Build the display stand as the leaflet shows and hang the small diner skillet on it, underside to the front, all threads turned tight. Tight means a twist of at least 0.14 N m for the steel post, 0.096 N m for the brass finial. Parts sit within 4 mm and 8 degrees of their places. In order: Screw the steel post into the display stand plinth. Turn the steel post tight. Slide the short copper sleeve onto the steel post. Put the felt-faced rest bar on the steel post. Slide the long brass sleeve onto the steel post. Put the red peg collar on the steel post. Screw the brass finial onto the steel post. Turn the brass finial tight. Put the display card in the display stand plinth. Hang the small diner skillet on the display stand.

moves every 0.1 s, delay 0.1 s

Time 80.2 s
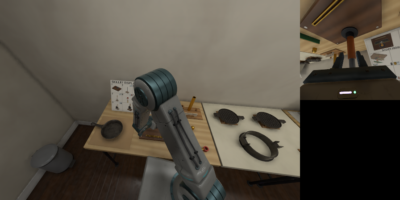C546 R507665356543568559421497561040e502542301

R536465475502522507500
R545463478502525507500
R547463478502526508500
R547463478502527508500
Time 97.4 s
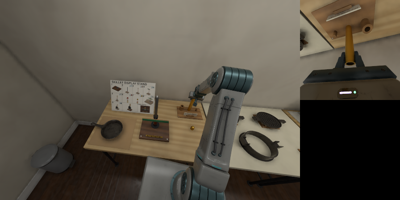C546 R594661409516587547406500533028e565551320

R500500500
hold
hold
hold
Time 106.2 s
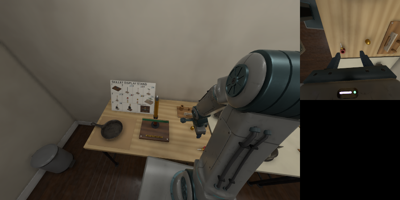C546 R578660325524597499514498599062e546527288

R536543482498528499500
R535543482498527499500
R533541484498526498500
R526535486498521498500
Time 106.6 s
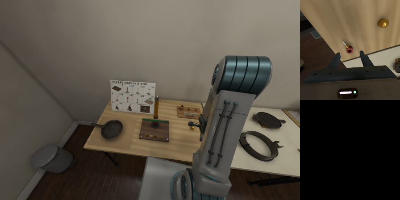C546 R590676319523597488546500589062e552535304

R519526490499516498500
R510514494
hold
R500500500500500500500
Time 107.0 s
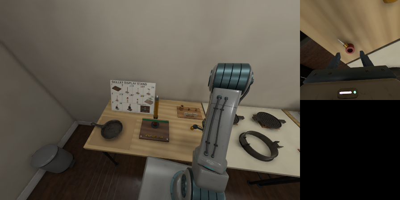C546 R597685315522596482562500578062e559546316

hold
hold
R502512498500500500494
R505523496
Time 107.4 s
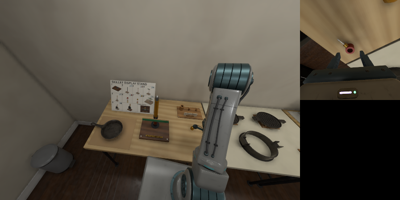C546 R597685316522596482562500578062e559546316

R507530495
R507527496
R504517496
hold
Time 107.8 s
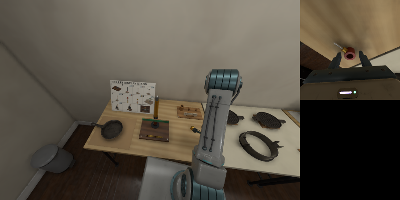C546 R600697313522596482562500578056e563557325

hold
R499500500500500500460
R500500500500500500460
R500500500500500500460
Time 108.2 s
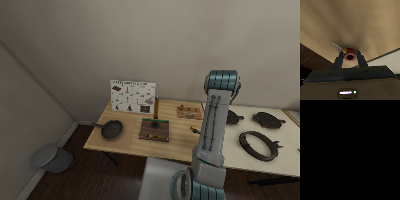C546 R600697314522596482562500578035e563557326

R500500500500500500490
R500500500500500500490
R500500500500500500490
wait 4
R499488500
R497475501500499500500
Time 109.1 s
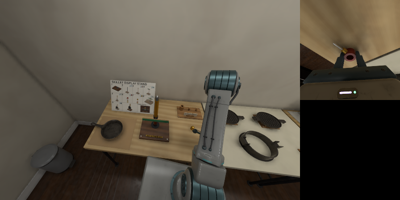C546 R600696313522596482562500578035e563555324

R489461505500495500500
R480455508500490500500
R473452511500487500500e470459456
R470452512500486500500e473461451
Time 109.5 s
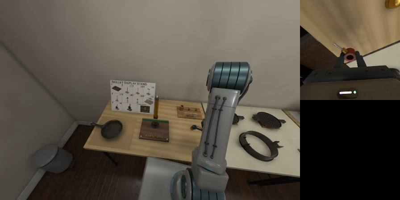C546 R593679316524596485553500585035e553540310

R470452513500486500500e477465447
R469452513500486500500e481470445
R469453513500486500500e485475444
R469453513499485500500
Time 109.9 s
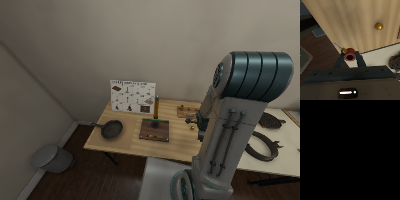C546 R582662321526596490537500593035e546529294

R468453514499485501500
R468453514500485501500
R468453514500486500500
R467454515500485500500
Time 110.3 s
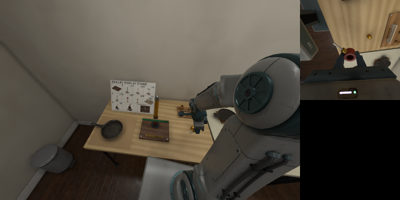C546 R567640327528596496515500599035e542522268

R466455517500485500500
R466455517500485500500
R465456517500484500500
R464457518499484501500
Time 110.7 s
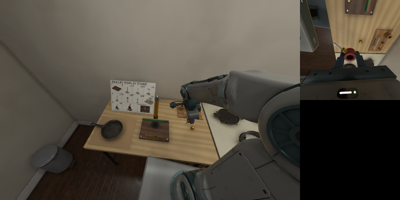C546 R555624332528596501496500600035e542521258

R463459519499484501500
R462460521500483500500
R460463522500482500500
R458467525500482500500
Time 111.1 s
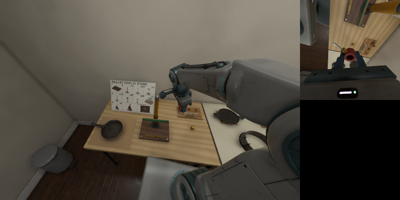C546 R540607340527596508472500596035e541521255

R456476529500481500500
R454484532500480500500
R455494535501480500500
R457502535501482501500
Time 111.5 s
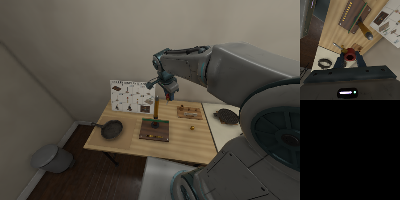C546 R520598354524596515445501583035e537521266

R466508529500485501500
R475509521500490500500
R488506511501495500500
R496502504501498500500
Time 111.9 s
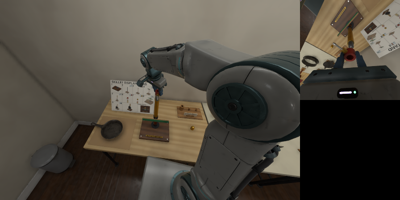C546 R509601363521596519432500574035e533523275

hold
hold
hold
R501505500
R501511499
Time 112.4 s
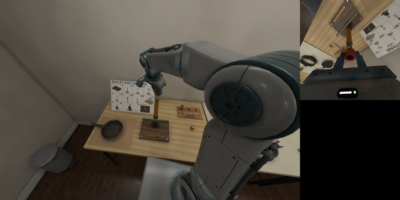C546 R509601363521596519432500573035e533523275

R501514499
R500512500
R500511500
R500510500
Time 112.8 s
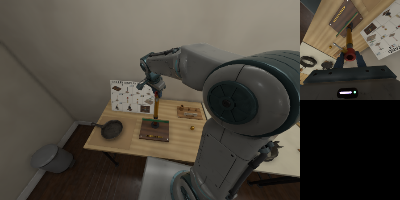C546 R509605363521596519432500573035e532524276

hold
R500501500
hold
hold
R500505500
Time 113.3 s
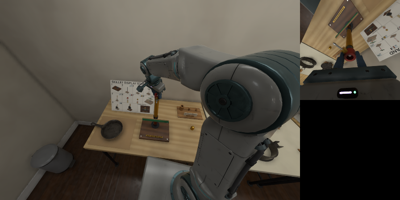C546 R509608363521596519432500573035e532524277

R500511500
R500514500
R500513500
R501508500
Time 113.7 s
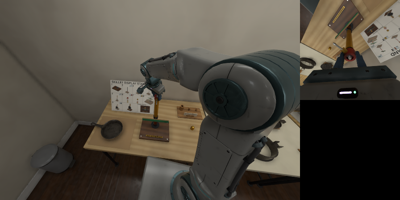C546 R509612363521596519432500573035e531524278

hold
hold
R500501500500500500519
hold
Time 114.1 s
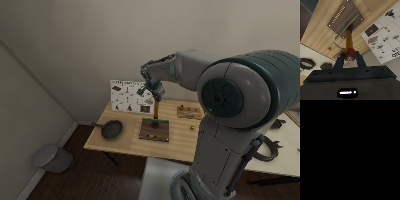C546 R509614363521596519432500573036e531524279

hold
hold
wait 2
R497489496
R493478492500500500503
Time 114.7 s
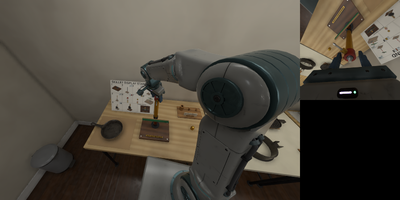C546 R509614363521596519432500573054e531524278

R493470491499497500500
R499472495498493500500
R516492507497486500500
R533513518496479500500
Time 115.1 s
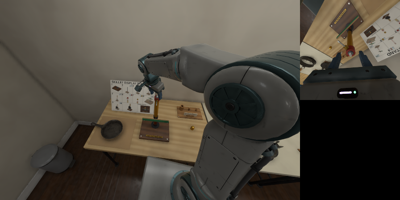C546 R507603360519596519427501569057e533523274

R543527525495475500500
R544529525495474500500
R544531522496473500500
R544532519496473500500
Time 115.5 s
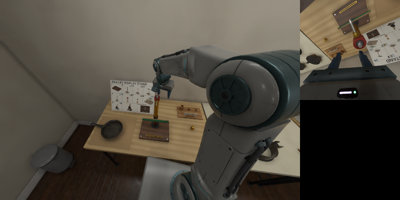C546 R524613370513598518408505540057e536525281

R544534514496474499500
R543537508496474499500
R541540501496475500500
R540541498496475500500
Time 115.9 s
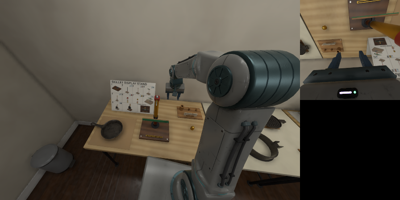C546 R539626375508598516401507508057e540527288

R539542494496476499500
R538542492496477499500
R537543488496477500500
R537544487496478500500
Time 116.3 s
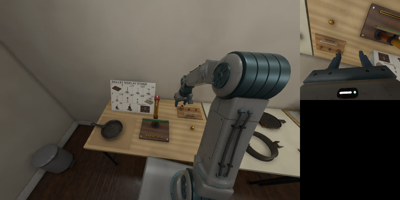C546 R557645372503599511405506470057e551533299

R535544485497478500500
R534544484497479499500
R534544482497479499500
R533544481496480499500e528521518
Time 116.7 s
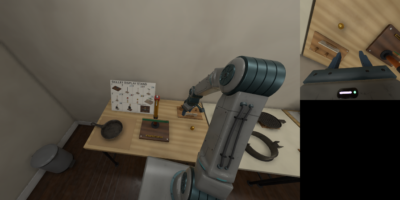C546 R571663366500600506418504443057e564540307

R533543481496480500500e529523516
R531541481497481500500
R526534484498485500500
R518525488498489499500
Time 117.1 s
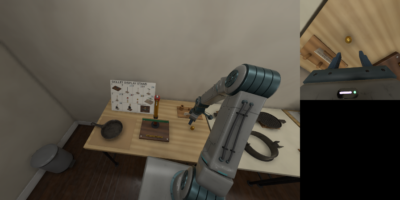C546 R584680359499600501437500422057e575549312

R510513494499494499500
hold
hold
hold
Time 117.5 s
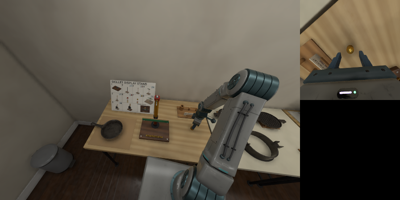C546 R588685357500600500443500418057e578551314

hold
R500512500500500500489
R500525500
R500532500
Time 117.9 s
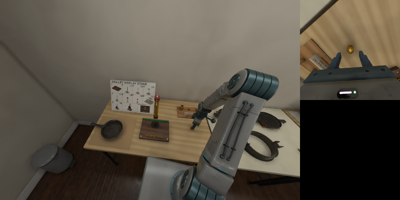C546 R588688357500600500443500418046e579554317

R500528500
R500516499
R500506499
hold
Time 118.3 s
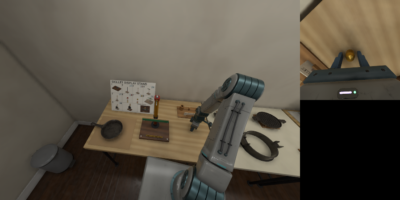C546 R588697357500600500443500418046e580559320

R500500500500500500460
R500500501500500500460
R500500500500500500462
hold
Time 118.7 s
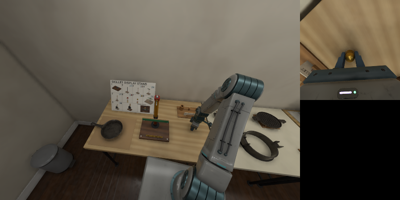C546 R588697356500600500443500418029e580559320

hold
hold
R499487500
R497473500500499500500
R490458501500495500500
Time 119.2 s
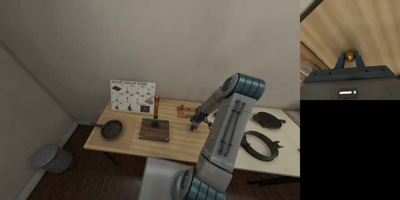C546 R587692356500600500443500418029e579556318

R483451501500492500500
R478446502500489500500
R476445502500489500500
R474445502499488500500
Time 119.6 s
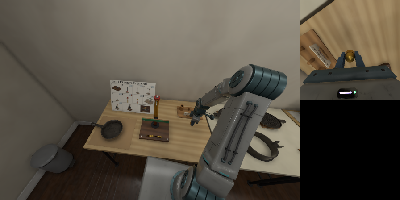C546 R579672357500600500455500411029e572542306

R474446502499488500500
R474446502500488501500
R474446502500488501500
R473446502500487500500
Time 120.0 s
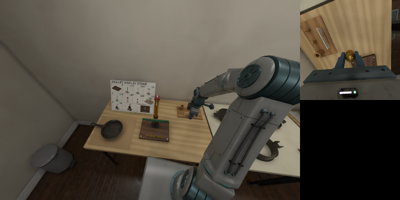C546 R569650358500600500471500404029e563532293

R471447503500486500500
R469448503500485500500
R467450503499485501500
R464453504499483500500
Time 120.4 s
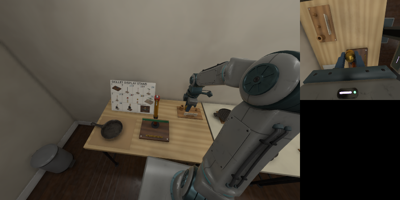C546 R558631358501600500488500401029e556527285

R460456504500481500500
R456459504500479500500
R453463504500478501500
R450468504500477501500
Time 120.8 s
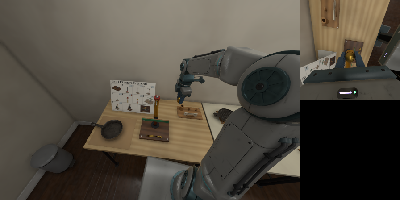C546 R539612360501600499519499402029e549524278

R447473504500476500500
R445479504500475500500
R447485505500475500500
R455491504500478501500
